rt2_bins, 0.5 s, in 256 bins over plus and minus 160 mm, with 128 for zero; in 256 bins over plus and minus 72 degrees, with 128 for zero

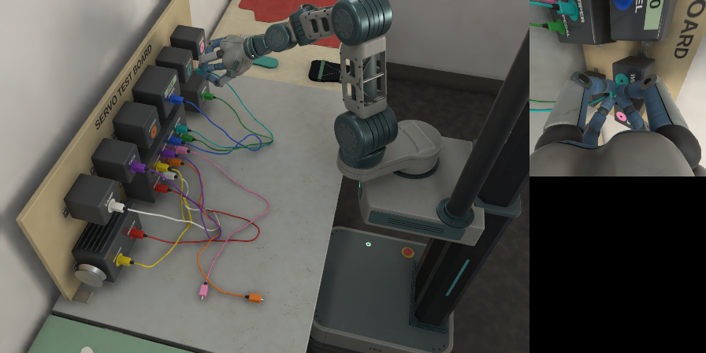R 660 -86 1053, 85 -2 -53, 36 -72 60, 8, tips 0 -19 154, 9 0 149, 0 8 149, -19 0 154. Base. Camera 223 992 1932, 15 -63 -76, -97 -24 1

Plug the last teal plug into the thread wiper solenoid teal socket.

0 133 128 127 128 128 128 255 128 113 141 147 128 147 128 146 147 109 127 150 128 128 128
